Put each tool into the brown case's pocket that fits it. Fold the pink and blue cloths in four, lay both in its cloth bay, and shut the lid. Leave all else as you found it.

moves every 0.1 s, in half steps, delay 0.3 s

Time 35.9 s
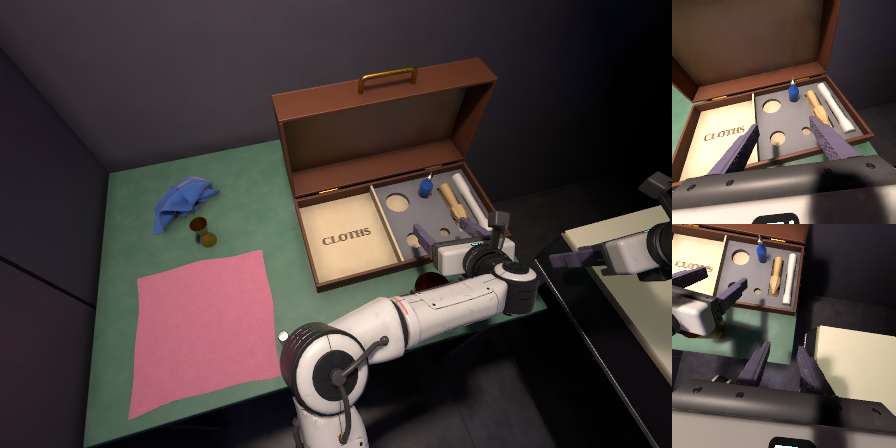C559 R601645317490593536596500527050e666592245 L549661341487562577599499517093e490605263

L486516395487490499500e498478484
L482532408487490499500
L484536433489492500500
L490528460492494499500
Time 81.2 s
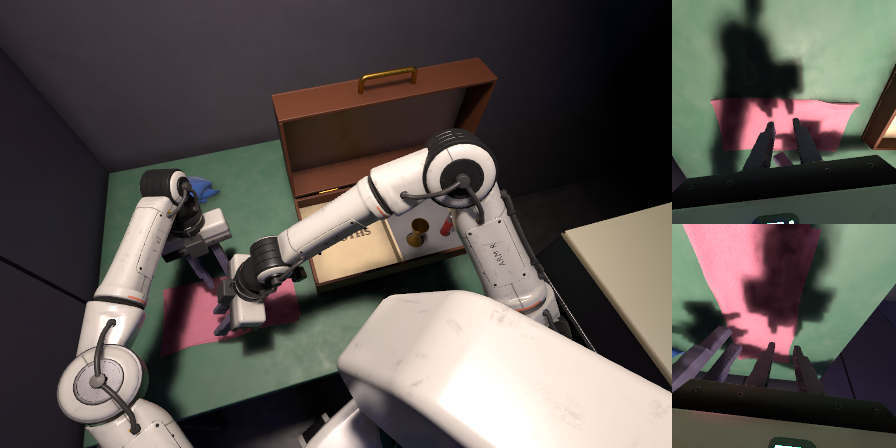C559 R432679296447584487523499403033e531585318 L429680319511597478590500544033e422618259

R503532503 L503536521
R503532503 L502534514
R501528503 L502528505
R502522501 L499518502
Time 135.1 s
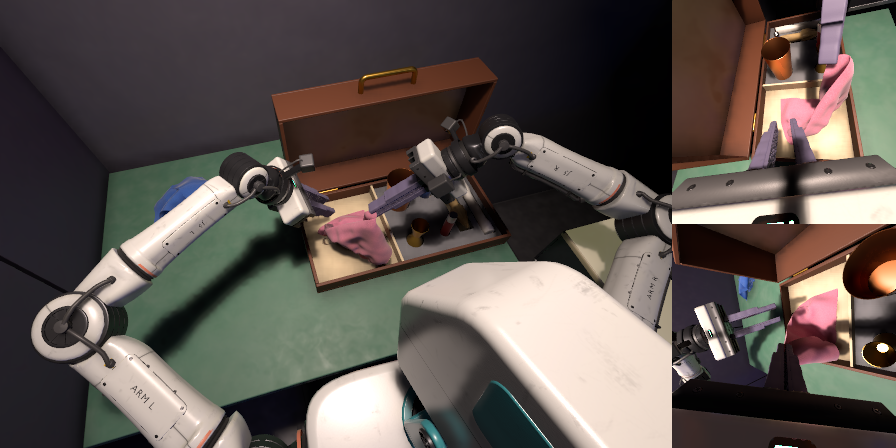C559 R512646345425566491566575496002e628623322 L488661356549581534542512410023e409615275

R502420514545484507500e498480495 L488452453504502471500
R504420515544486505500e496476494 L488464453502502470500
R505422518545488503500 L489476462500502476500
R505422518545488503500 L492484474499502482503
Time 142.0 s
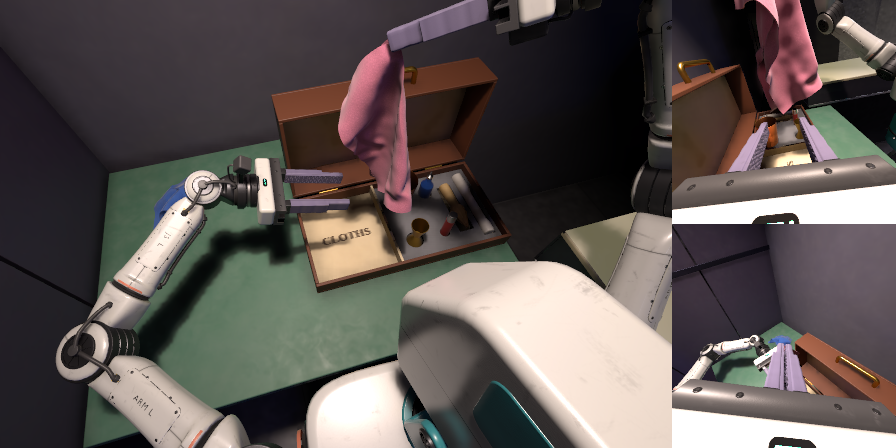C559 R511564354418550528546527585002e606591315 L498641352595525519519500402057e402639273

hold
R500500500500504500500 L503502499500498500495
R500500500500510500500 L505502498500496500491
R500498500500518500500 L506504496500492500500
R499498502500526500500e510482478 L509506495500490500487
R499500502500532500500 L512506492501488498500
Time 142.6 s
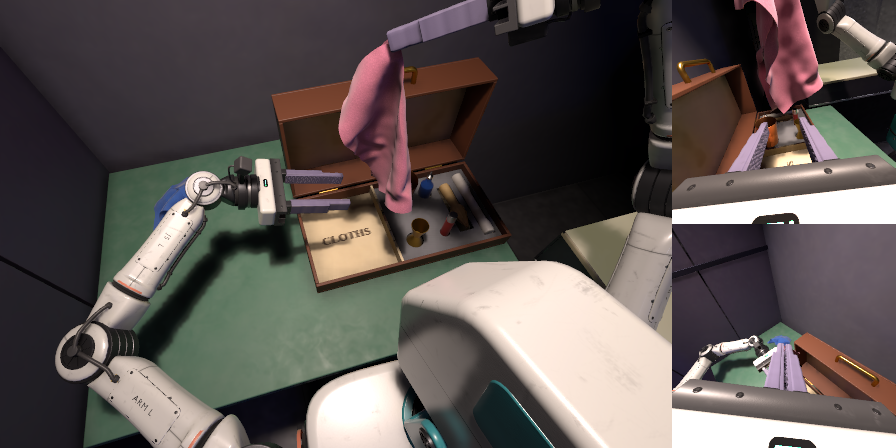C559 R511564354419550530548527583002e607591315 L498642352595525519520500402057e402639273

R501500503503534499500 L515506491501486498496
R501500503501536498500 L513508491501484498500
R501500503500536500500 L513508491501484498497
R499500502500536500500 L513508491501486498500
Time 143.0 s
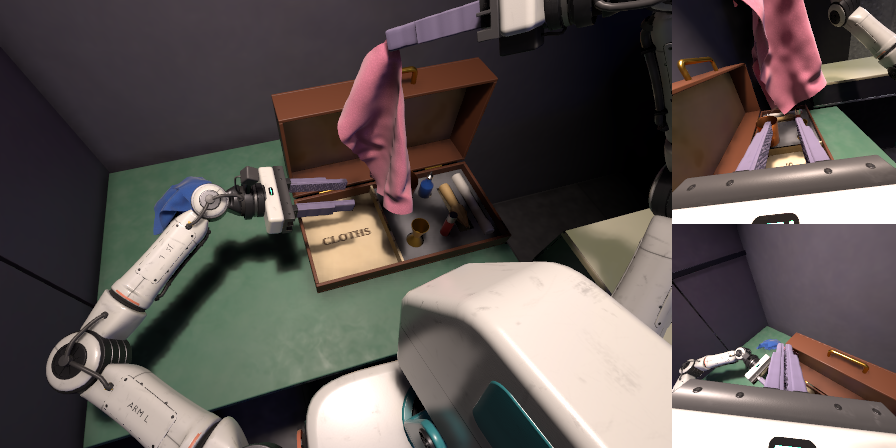C559 R511564354426550546564527572002e608588311 L500643351593525527528500404040e400639270

R502500501500536500500 L514508493501486498500
R502500501500536500500 L512506492501486498500
R504500502500534500500 L510506492501488498500
R504500500500532500500 L507504494501492498500
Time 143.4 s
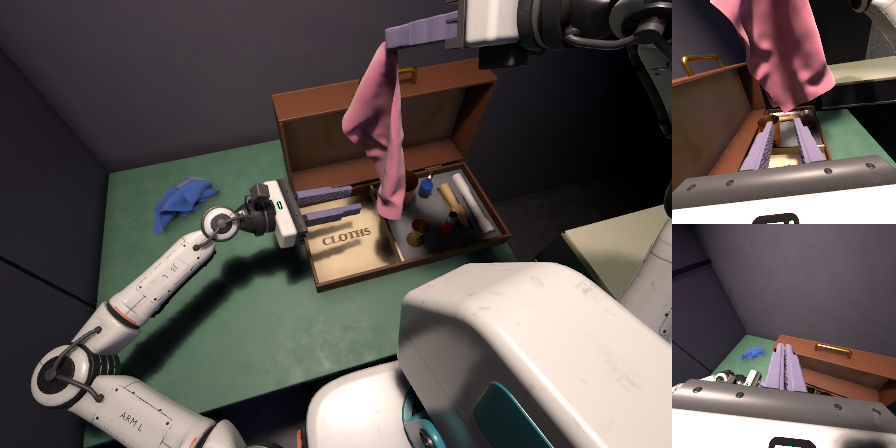C559 R512564355442550564581527552002e606582305 L504645349590523538539500408037e398638265

R503500499500528500500 L506502496500494500500
R503498499500522500500
R502500501500514500500
R500500500
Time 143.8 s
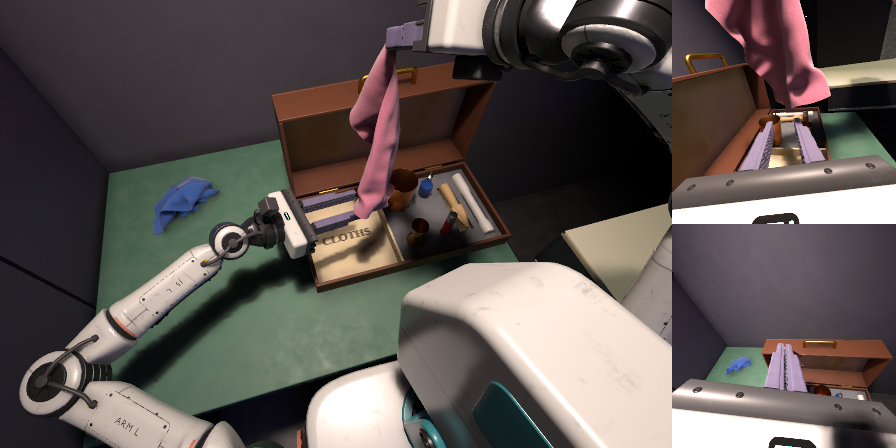C559 R512564355459550577591527531002e600576300 L506646348587522545546500411037e397636262

R500502500501502498500
hold
hold
hold
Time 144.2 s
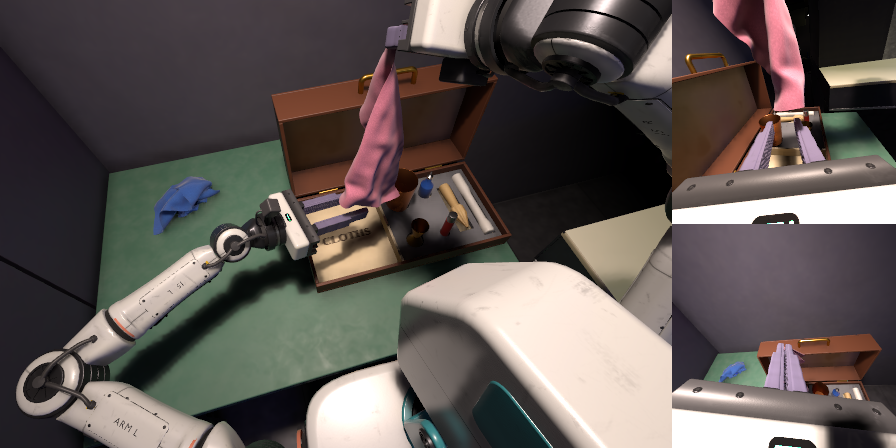C559 R512564355466550580593527523002e597574297 L506646347586522546547500412037e397635262

hold
hold
hold
hold
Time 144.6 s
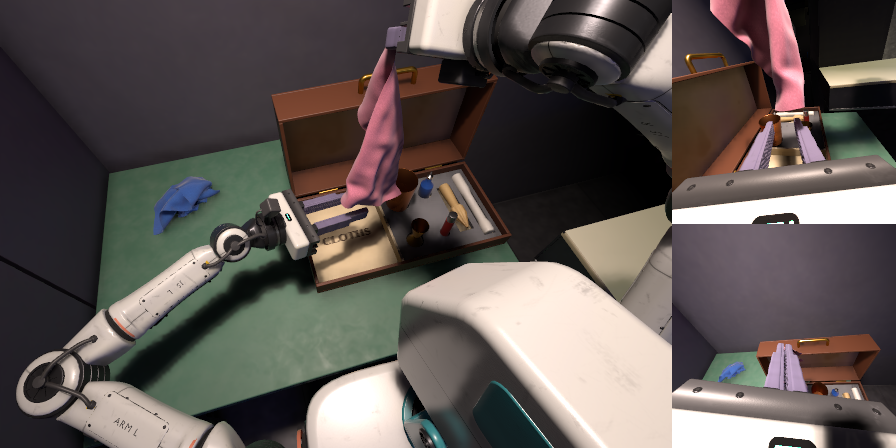C559 R512564355467550580594527522002e596574297 L506646347586522546547500412037e397635262

hold
hold
hold
hold
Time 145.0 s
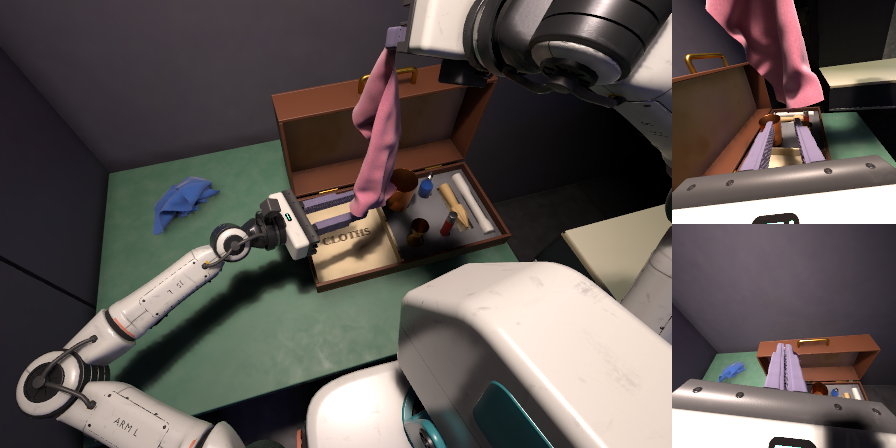C559 R512564355467550580594527523002e596574297 L506646347586522546547500412037e397635262

hold
hold
L505502502501500498500
L514502504502500495503
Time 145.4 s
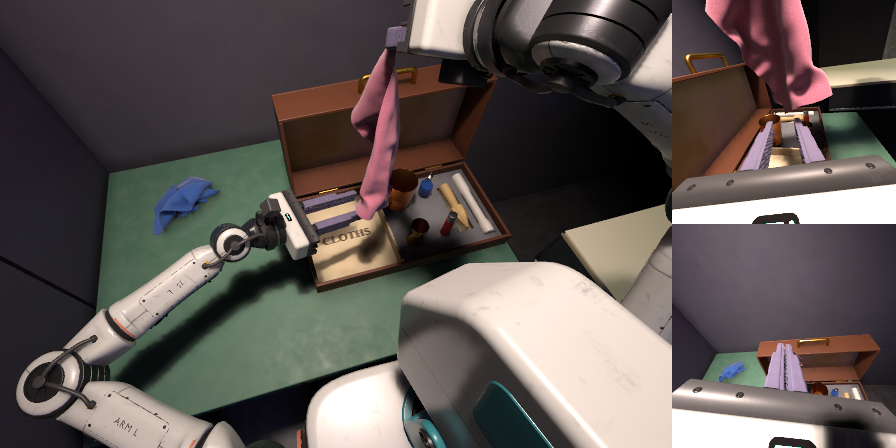C559 R512564355467550580594527523002e596574297 L506646347586522546547500412037e397635262

L521502507504500491500
L529502509505500489500
L533502510505500489500
L533502510505500489500
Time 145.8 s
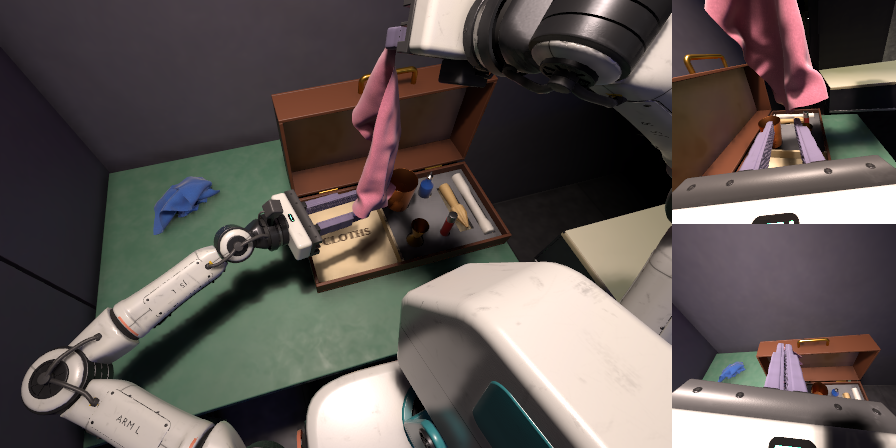C559 R512564355467550580594527523002e596574297 L508646348587519546547500412037e397636263

L527498512
L525498512502500496500
L525496512
L523498513
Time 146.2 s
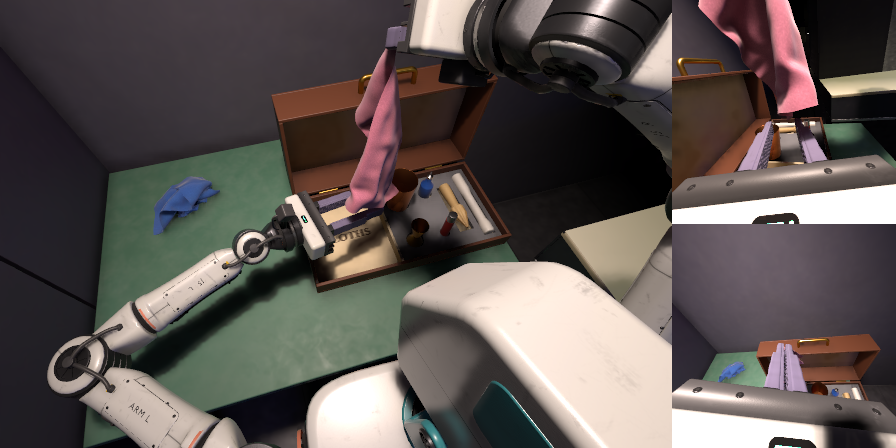C559 R512564355467550580594527522002e596574297 L515646350588511546547499412040e399642268

L517496510
L510498507502500501460
L505498502
hold
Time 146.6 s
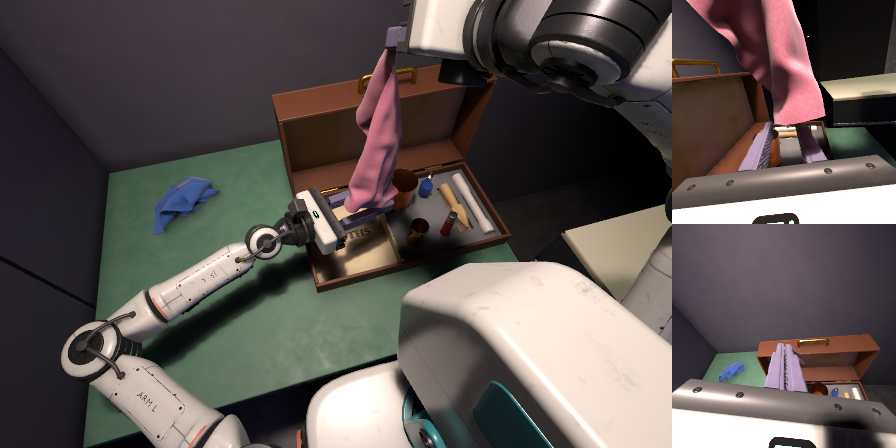C559 R512564355467550580594527522002e596574297 L520646353588510546547500411040e402641273

L500496500
hold
L500496500
L500496500
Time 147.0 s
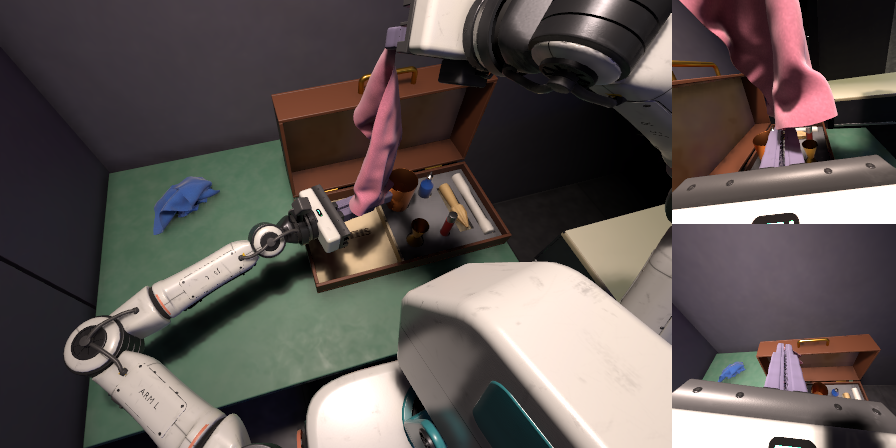C559 R512564355467550580594527523002e596574297 L521645354588510546546500411002e403640275

L500494500
hold
L500496500
hold
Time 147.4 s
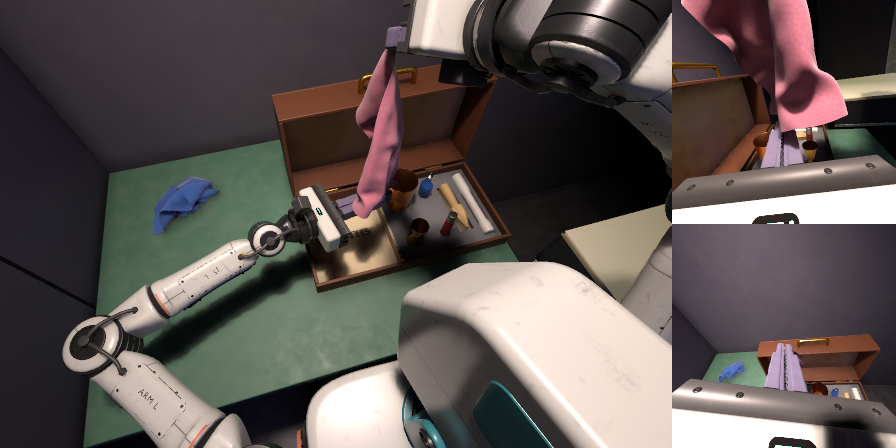C559 R512564355467550580594527523002e596574297 L521644354588510546546500411002e403639275

hold
hold
hold
hold
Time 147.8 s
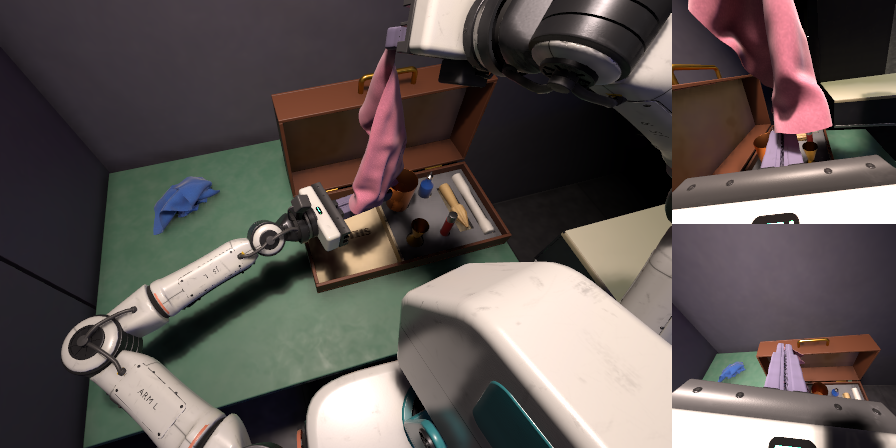C559 R512564355467550580594527523002e596574297 L521643354588510546546500411002e403639275

hold
hold
hold
hold
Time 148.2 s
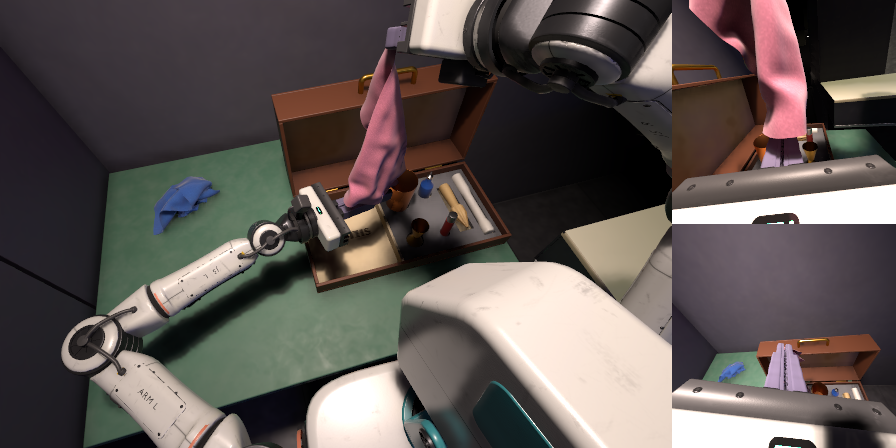C559 R512564355467550580594527523002e596574297 L521643354588510546546500411002e403639275

hold
hold
hold
hold
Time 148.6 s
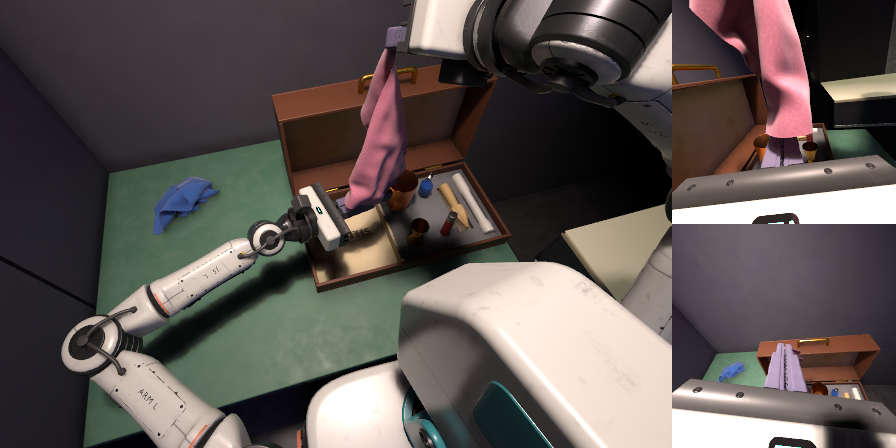C559 R512564355467550580594527523002e596574297 L521643354588510546546500411002e403639275

hold
hold
hold
hold
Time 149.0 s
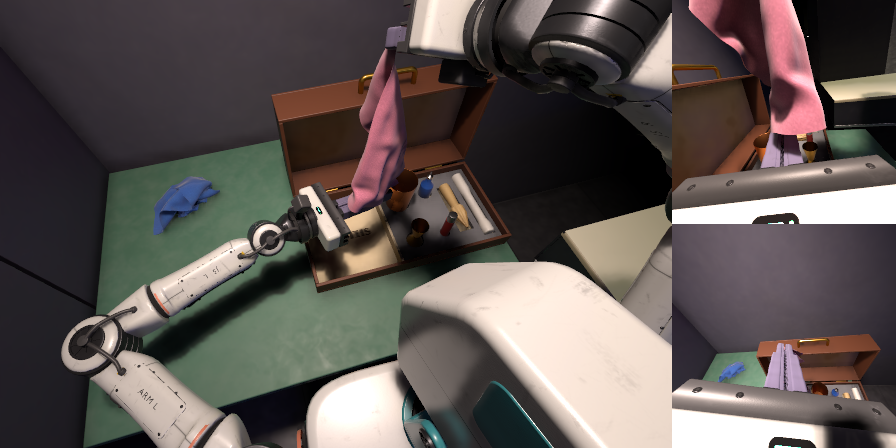C559 R512564355467550580594527523002e596574297 L521643354588510546546500411002e403639275

hold
R506504501500498500500 L494490499499498502500
R514508504501496498500 L487480499496496505500
R524514506502492496500e537510506 L479466497494494508500
R532520508502488496500 L471452496493492510500
R540526509502486495500 L463440494492490514500e498398455
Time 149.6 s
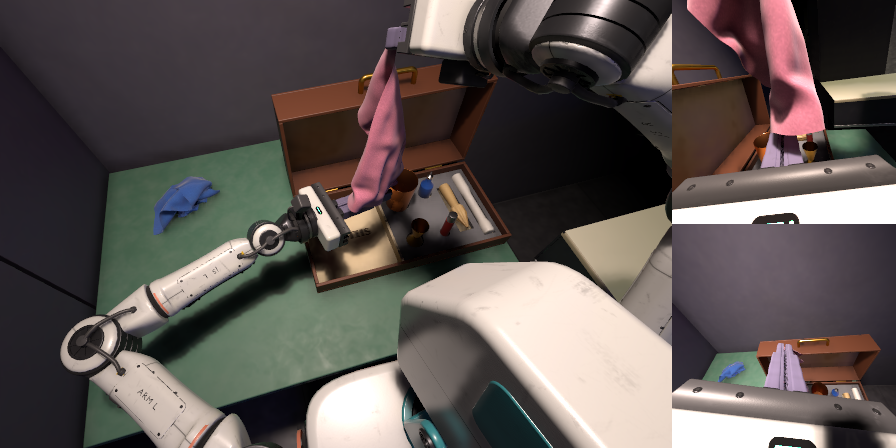C559 R513564355466550580594527523002e597574297 L520643354588510547547500412002e403638274

R543530511503484493500 L459436494491488516500e503400449
R546530510505484494500 L457434494491488516500e509412447
R546530510505484494500 L459434494491488516500e512424450
R543532511503484493500 L459432494492488514500e514436456
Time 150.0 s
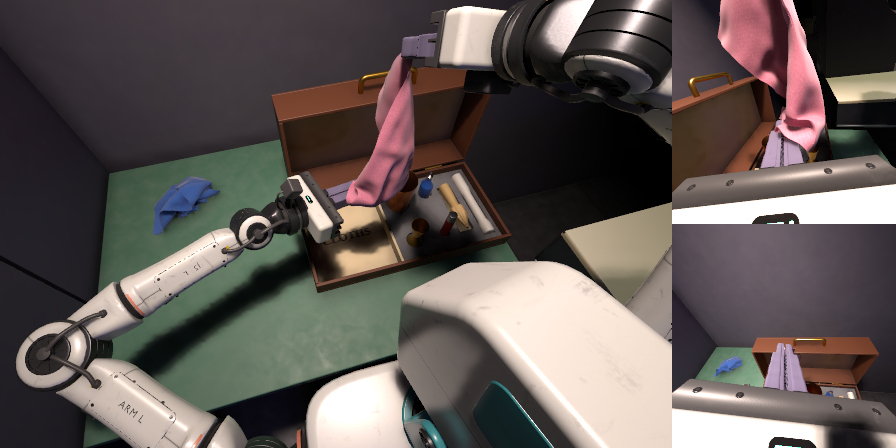C559 R519569357461549578592523531002e607578300 L514633353584519551552500415002e402620268

R538534508503484493500 L460432495490488513500e516444461
R530538507505484494500 L463432494490488513500e521448468
R526540505505484494500 L469432495489488515500e527448475
R520542505503484493500 L475432497489488515500e532450484
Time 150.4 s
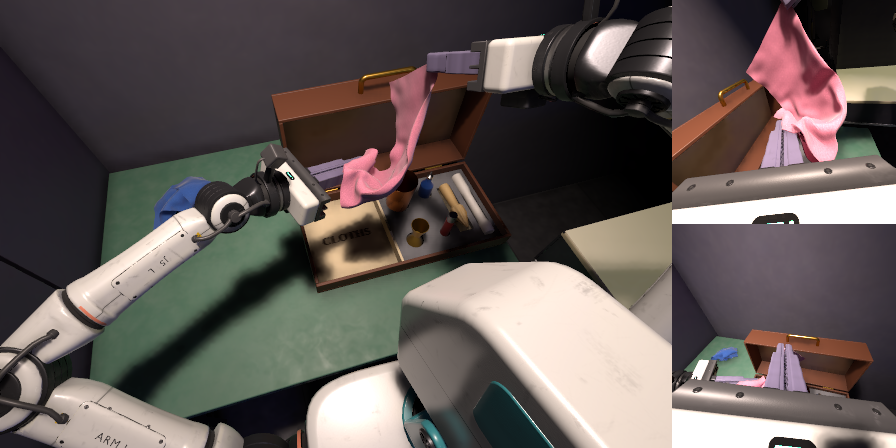C559 R529575359454549575589517543002e621586302 L505618351576531556559500420002e404604257

R512544503505484494500 L480432500490488513500e537450491
R508546501505484494500 L483432499488488512500e540452494
R507546499504484495500 L483432499488488512500e545454498
R504546500504484495500 L483432499488488512500e549454503
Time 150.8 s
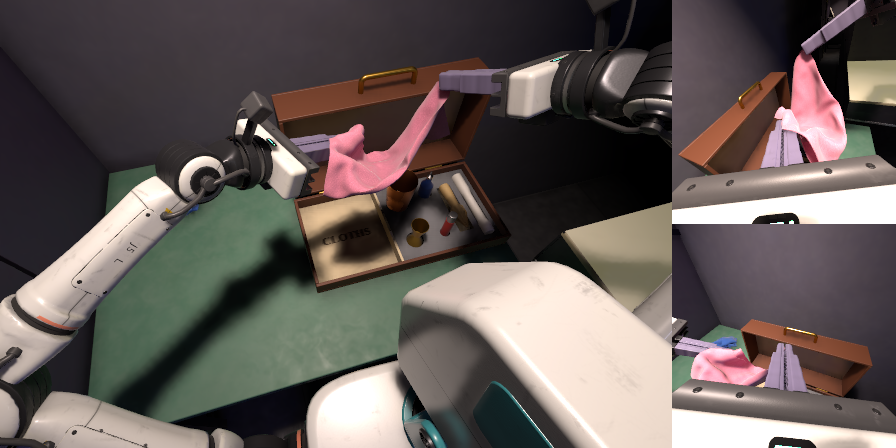C559 R535584360448548570583511554002e630595303 L498604350568544559566500425002e409593251

R504544500505484494500 L484434497488488512500
R504540500504486495500 L486438498491490511500e545470516
R504536500503488497500 L486446498491490509500e541478521
R504526502503492497500 L489462500493492506500
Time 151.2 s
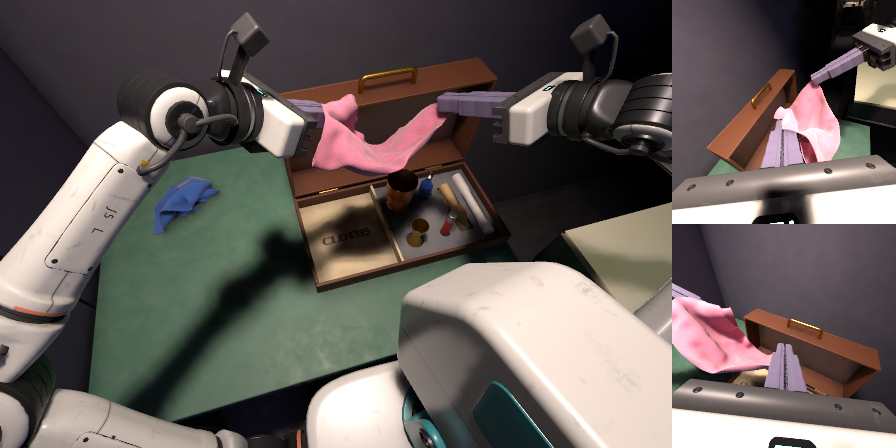C559 R536594360442547566577506564002e637604304 L494589350558555560572500431002e419583251

R502516501503494497500 L494474499494496504500
R501508498
L499496502500498500500
R500500500
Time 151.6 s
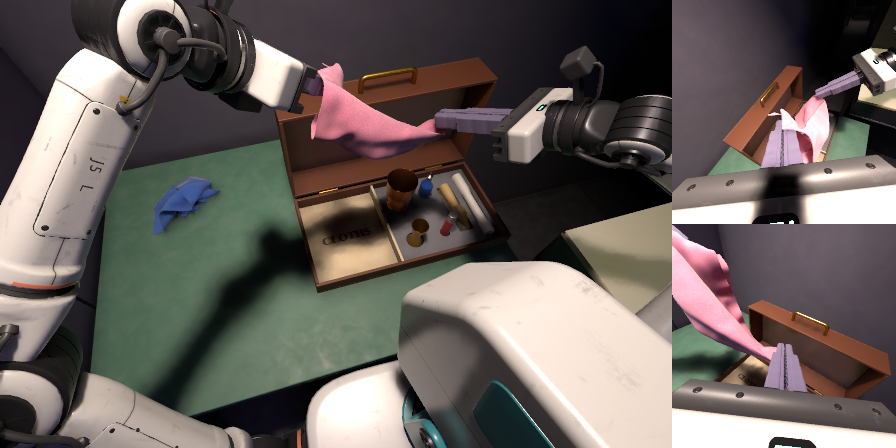C559 R537601360437547562571501571002e641610303 L491577349550563560577500436002e428578255

hold
hold
hold
hold
